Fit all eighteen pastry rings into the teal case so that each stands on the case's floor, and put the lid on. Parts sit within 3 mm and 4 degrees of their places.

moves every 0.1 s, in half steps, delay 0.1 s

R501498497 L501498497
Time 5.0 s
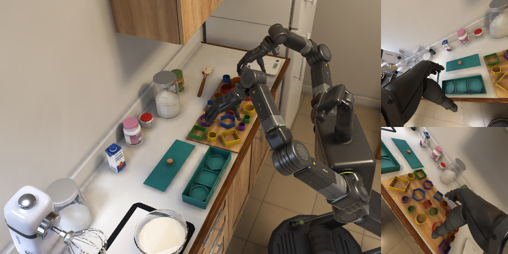C544 R556770622500600500400500504096t515488623i521606624m504606625r487607622l472604602e638766646 L516752526500600500600500497096t515512623i521394624m504394625r487393622l472396602e567737457

B504503499
B514511495
B527521490
B536528487
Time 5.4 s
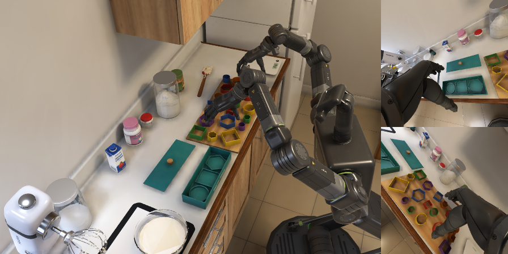C544 R551770619499600500400499506096t515488623i521606624m504606625r487607622l472604602e635766642 L510751523499600500600501495096t515512623i521394624m504394625r487393622l472396602e561737454

B540531487
B539530487
B532524489
B520515493
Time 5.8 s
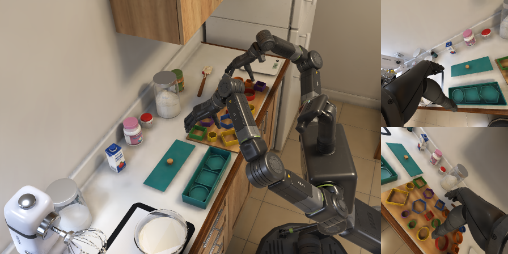C544 R536770610501600500400501509096t515488623i521606624m504606625r487607622l472604602e623767631 L492753515501600500600499491096t515512623i521394624m504394625r487393622l472396602e542737446

hold
R514496504
hold
hold
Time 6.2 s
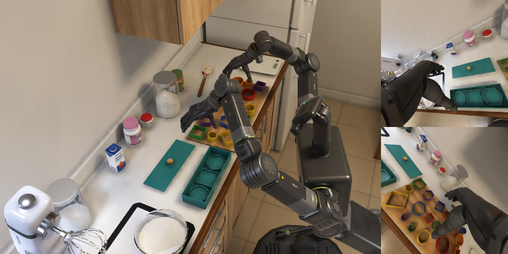C544 R539770611500600500400500509096t515488623i521606624m504606625r487607622l472604602e622767630 L494751517500600500600500491096t515512623i521394624m504394625r487393622l472396602e540737445

hold
hold
hold
hold
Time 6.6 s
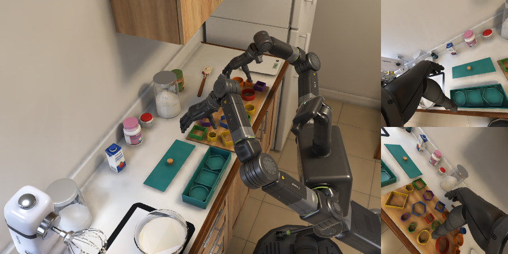C544 R537770610500600500400500509096t515488623i521606624m504606625r487607622l472604602e621766629 L492752516500600500600500491096t515512623i521394624m504394625r487393622l472396602e540737445

hold
hold
hold
E489504
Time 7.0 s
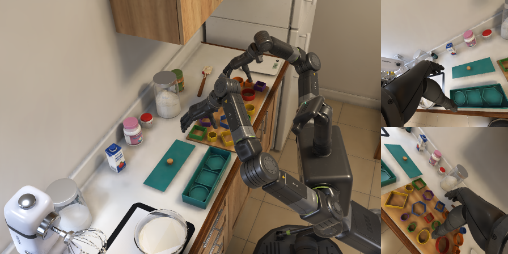C544 R538770610500600500400500509096t515488623i521606624m504606625r487607622l472604602e622766629 L493752516500600500600500491096t515512623i521394624m504394625r487393622l472396602e540737445

E471511
E458517
E461516
hold
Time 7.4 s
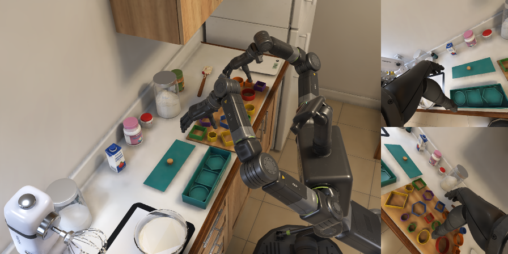C544 R538770610500600500400500509096t515488623i521606624m504606625r487607622l472604602e622766629 L493752516500600500600500491096t515512623i521394624m504394625r487393622l472396602e540737445

hold
hold
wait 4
Rm500498500
Ri498500500m500481499r500489501l500498501
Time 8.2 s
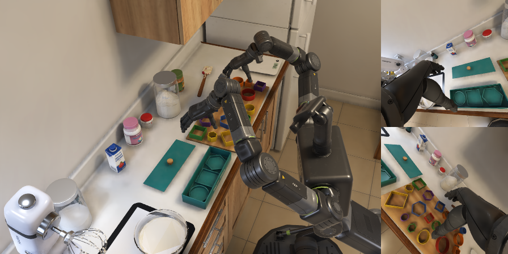C544 R538770610500600500400500509096t515488623i521606624m504606625r487607622l472604602e622766629 L493752516500600500600500491096t515512623i521394624m504394625r487393622l472396602e540737445

Ri496500500m500456485r500458494l502476507
Ri495500500m502445462r502436467l506446496
Rm502458456r503449447l507439468
Ri498500500m502482468r502476456l504462454
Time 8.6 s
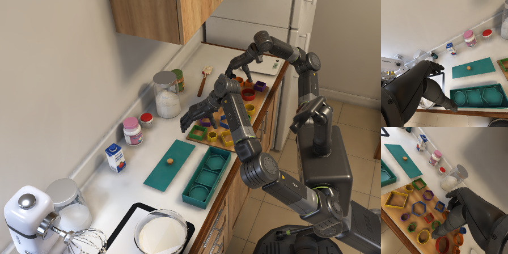C544 R538770610500600500400500509073t515488623i516605624m505548591r489543591l477550598e622766629 L493752516500600500600500491096t515512623i521394624m504394625r487393622l472396602e540737445

Rl502488463
Rm500499494l500500483
Rm500500496r500501495l501500494
Rr500500498e506496498
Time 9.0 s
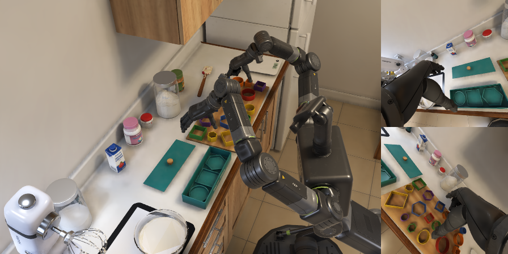C544 R538770610500600500400500509072t515488623i516605624m506544576r490539569l478539560e622766629 L493752516500600500600500491096t515512623i521394624m504394625r487393622l472396602e540737445

Rr500500498e515486493
Rr500500499e522476486
Re525472484
Rt500501500i500499500e527470482
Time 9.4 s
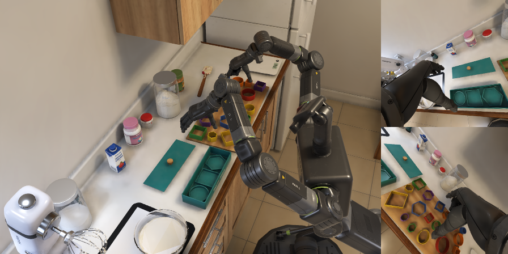C544 R538770610500600500400500509072t515488623i516605624m506544575r490540567l479539559e625762627 L493752516500600500600500491096t515512623i521394624m504394625r487393622l472396602e540737445

R503498500500502500500t500506502i500494502 L503498492
R504502505500506500500t500511501i500489501 L507500484500502500500
R507512520500518500500t500515501i500485501 L516498457500504500500
R513520539500532500500i500488500e511528509 L528498428500506500500
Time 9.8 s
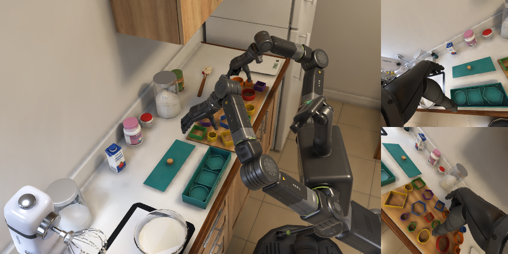C544 R538771613500600500401500515055t515499625i516593626m506544575r490540567l479539559e628760626 L494752513500600500599500490096t515512623i521394624m504394625r487393622l472396602e540737441

R520528554500546500500t500510500i500490500 L539496398500508500500
R524532561501554502500t500512500i500489500 L547498380500512500500
R526536570503560500500t500506500i500496500m500500499r500500499 L550498370500512500500e524520374
R526538573502560499500t500499500 L550498368499512498500e532526378
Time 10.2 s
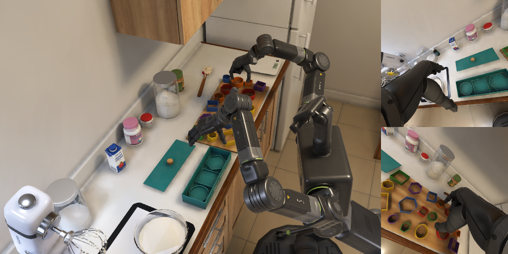C544 R543779627500600500416500554036t515512625i516582626m506544574r490540567l479539559e632766627 L504752487499600500598501482096t515512623i521394624m504394625r487393622l472396602e542741416

R526540573502562499500t500501500i500497500 L550498370500512497500e539532385
R526538573502562499500t500503500 L550498370500514497500e542540390
R524540574502562499500t500503500m500500501 L551498369499512498500e548546396
R524538574502560499500t500504500 L551498369499512498500e553548405
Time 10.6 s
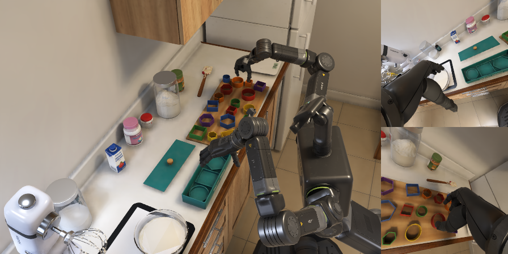C544 R548786641500600499441500581033t515513625i516579626m506544574r490540566l479539559e636765625 L513752464500600501597500474096t515512623i521394624m504394625r487393622l472396602e551749393

R524540571502560499500t500510499i500489499m500500499r500501499l500501499 L548500372499512498500e555552413
R524538574502560499500t500499500i499500500m500499500r500500499e493476492 L545498372499512498500e559554421
R524538574502560499500t500499500r500501500l500500501e486474493 L547504370499512498500e562558428
R523538573503560500500t500497500m500500501r500500501e479482500 L548510372499512498500
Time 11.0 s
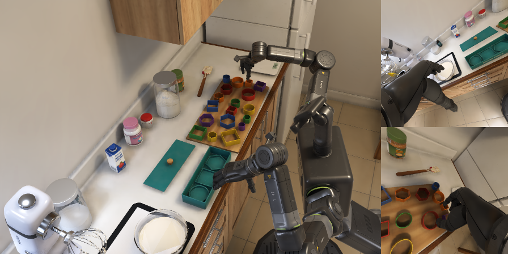C544 R553796658500600499485501599030t515515625i515577626m506543574r490540566l479539559e635761624 L525753434500600500594500465096t515512623i521394624m504394625r487393622l472396602e563760376

R523540573503562500500i500502500 L548520375500512500500
R523540573502560499500 L544532383500512500500
R523544570502558499500 L533538409499508498500
R519548565500554500500 L519536442499506498500
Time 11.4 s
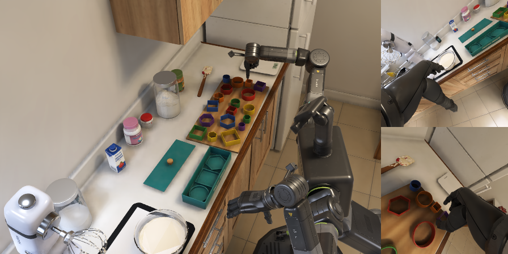C544 R558805672500600500527500596030t515515624i515578626m506544575r490540567l479539560e628761626 L533759413500600500591501459096t515512623i521394624m504394625r487393622l472396602e576774365

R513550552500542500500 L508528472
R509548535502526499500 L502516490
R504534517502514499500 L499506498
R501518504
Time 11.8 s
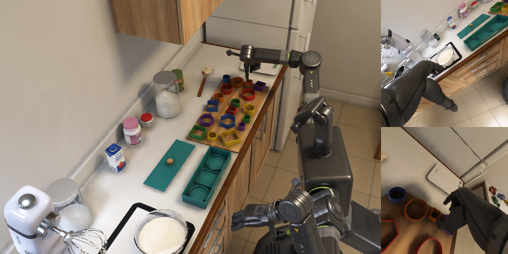C544 R560813679500600500543500590030t515515624i515578626m506544575r490540567l479539560e624765629 L534762411500600500590500457096t515512623i521394624m504394625r487393622l472396602e580778364

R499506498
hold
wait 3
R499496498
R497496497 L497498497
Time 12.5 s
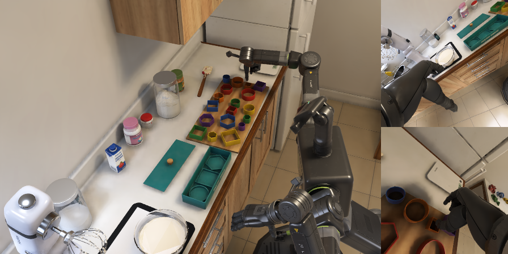C544 R560814679500600500544500590030t515515624i515578626m506544575r490540567l479539560e623766629 L534763411500600500591500458096t515512623i521394624m504394625r487393622l472396602e579778364

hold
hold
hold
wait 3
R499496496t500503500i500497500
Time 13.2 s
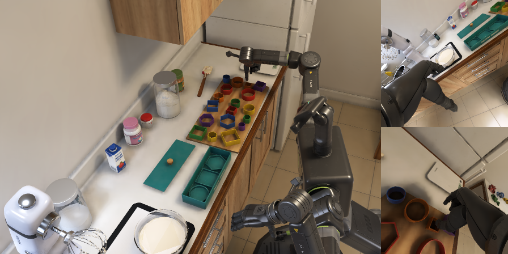C544 R560814679500600500544500590030t515515624i515578626m506544575r490540567l479539560e623766629 L534762410500600500591500457096t515512623i521394624m504394625r487393622l472396602e579778364

R498494491t500509499i501491499m500500498r500500498l500500498
R497492481500498500500t500503500i500497500m500500499r500500499l500500499
R495492473500496500500t500499500i500501500
R495496467m500500501r500500501l500500501
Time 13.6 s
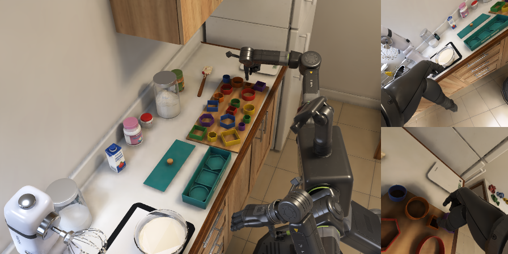C544 R559813675500600500542500591025t515519624i515575625m506544573r490540565l478539559e624765628 L534762410500600500591500458096t515512623i521394624m504394625r487393622l472396602e579778364

R495500467500498500500t500498500
R496502477500498500500
R497500487l501500500
hold
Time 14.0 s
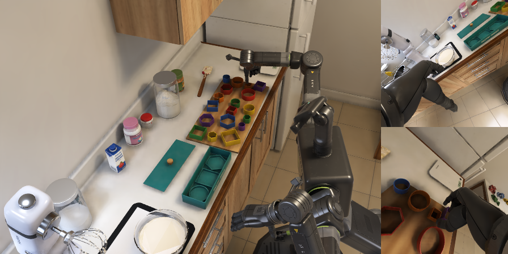C544 R559813671500600500541500591027t515518624i515576625m506544574r490540566l479539560e625764628 L534762410500600500591500458096t515512623i521394624m504394625r487393622l472396602e579778364

R499500498
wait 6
R499500498
R499504498500498500500
R498510501
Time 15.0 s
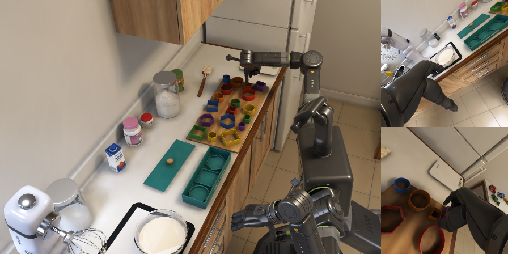C544 R559814670500600500541500591027t515518624i515576625m506544574r490540566l479539559e625765628 L534762410500600500591500458096t515512623i521394624m504394625r487393622l472396602e579778364

R498516501
R497524500
R499530498
R499532498
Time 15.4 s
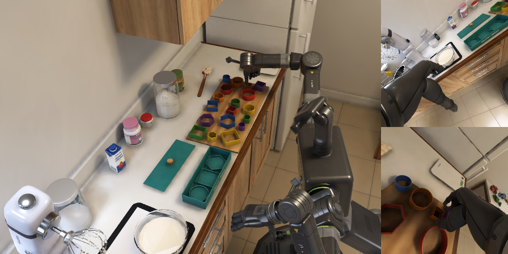C544 R559819671500600500541500591027t515518624i515576625m506544574r490540566l479539559e625766629 L534762410500600500591500458096t515512623i521394624m504394625r487393622l472396602e579778364

R500528500
R500520500
R499512498
hold
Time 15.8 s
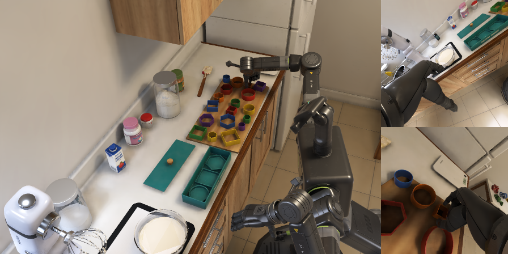C544 R559823671500600500541500591027t515518624i515576625m506544574r490540566l479539559e625767629 L534762410500600500591500458096t515512623i521394624m504394625r487393622l472396602e579778364

hold
hold
Rt500505500i500494500
Rt500511500i500489500
Rt500503500i500497500r500500499
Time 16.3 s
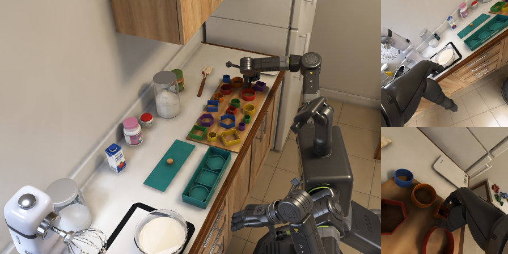C544 R559824671500600500541500591020t515522624i515571626m506543574r490540566l479539559e625767629 L534762410500600500591500458096t515512623i521394624m504394625r487393622l472396602e579778364

Rt500508499i500493499m500500498r500500498l500500498
Rt501512497i502488496m500500497r500500497
Rt501513497i502486496m500500497r500500497l501500497
R500496500t501514497i502486497m500500497r500500497
R500490500i501487497m500500497r500500497l501501497
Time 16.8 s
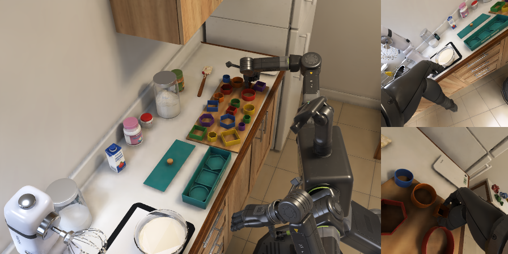C544 R559823671500600500541500591016t515525624i516569625m506544571r490540563l479539557e625767629 L534762410500600500591500458096t515512623i521394624m504394625r487393622l472396602e579778364

R499472498m500500497r500500497
R499450498m500500497r500500497l500500498
R496434493500496500500m500500497r500500497l500500498e502478490
R492430481500488500500
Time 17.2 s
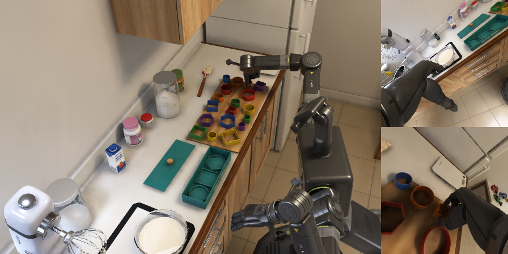C544 R559815670500600500540500592016t515525624i515569625m506544567r490540559l479540554e626765628 L534762410500600500591500457096t515512623i521394624m504394625r487393622l472396602e579778364

R483444459500478500500m500500497r500501498l500501498 L499500498
R474466436500464500500
R468484417500452500500
R463494405500446500500m500501498r499501499l500501499
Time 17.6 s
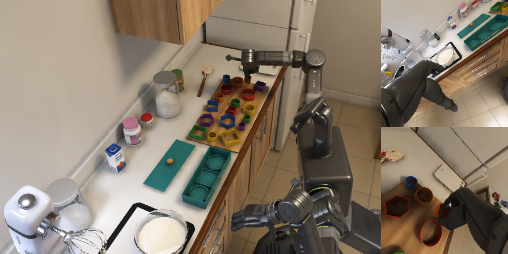C544 R555807661500600500522500598016t515525624i515569625m506544564r490541558l479541552e629762626 L534762410500600500591500457096t515512623i521394624m504394625r487393622l472396602e579778364

R461498399499444498500
R459500400499444498500
R459500400498442501500r500501499
R459500400498442501500
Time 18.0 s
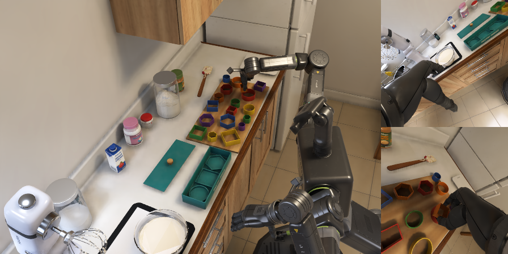C544 R546807638500600501477499597017t515525624i515569625m506545562r490541557l478541551e630763626 L534763410500600500591500458096t515512623i521394624m504394625r487393622l472396602e579778364

R461500402498442501500
R459500400497442500500e478516511
R459500400497444500500
R459500400499444498500
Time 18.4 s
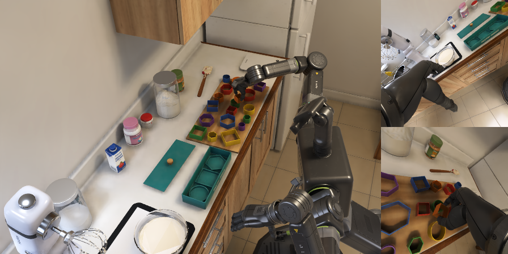C544 R538807618500600500440500580017t515525624i515569625m506545562r490542556l478541551e626766629 L534762410500600500591500458096t515512623i521394624m504394625r487393622l472396602e579778364

R459500400500442500500
R459500400498442501500
R459498400498442501500
R459498400497442500500
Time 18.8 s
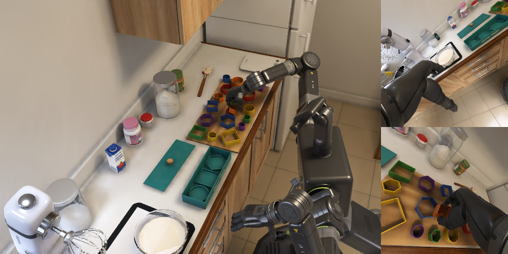C544 R530807597500600501413500550017t515525624i515569625m506545562r490542556l478541551e618763628 L534763410500600500591500458096t515512623i521394624m504394625r487393622l472396602e579778364

R459498400497444500500
R459500400497444500500
R459500400496444501500
R459498400496442501500
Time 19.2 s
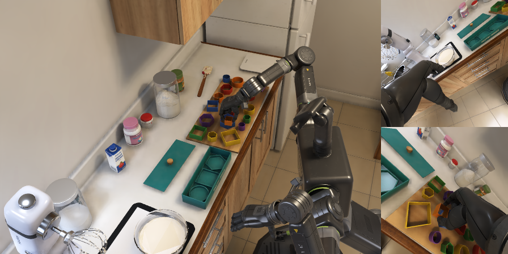C544 R523807577501600501401501512017t515525624i515569625m506545562r490542556l478541551e608752624 L534763410500600500591500458096t515512623i521394624m504394625r487393622l472396602e579778364

R459498400497442503500
R459498400498442501500
R458500402498442501500
R458498402497442500500
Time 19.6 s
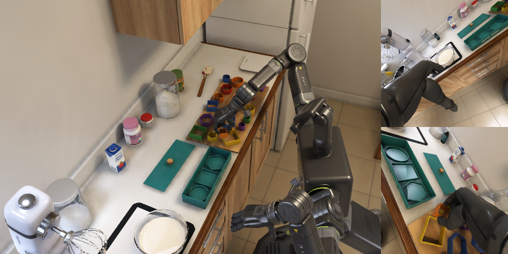C544 R515807556501600501404501471017t515525624i515569625m506545562r490542556l478541551e594745617 L533763410500600500591500458096t515512623i521394624m504394625r487393622l472396602e579778364

R458498402497444500500
R459498403496444501500
R461500402496442501500
R459500403498444501500
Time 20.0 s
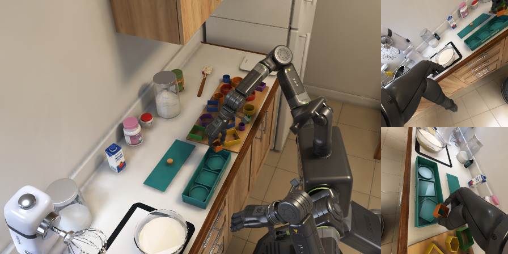C544 R508807538501600501421501439017t515525624i515569625m506545562r490542556l478541551e576745609 L533763410500600500591500458096t515512623i521394624m504394625r487393622l472396602e579778364

R460504405498446501500
R463510411497448500500
R471520430497458500500e420552466
R481528453498472501500e435566482
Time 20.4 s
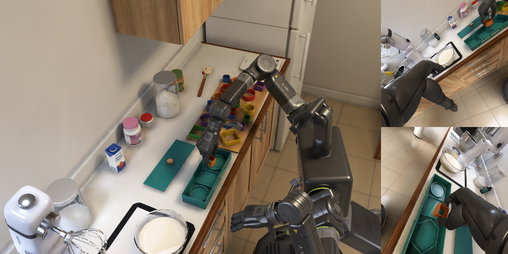C544 R500808519501600501449501414017t515525624i515569625m506545562r490542556l478541551e557752600 L533763410500600500591500458096t515512623i521394624m504394625r487393622l472396602e579778364

R490526477498484501500e456564498
R496518493
R500506500
hold
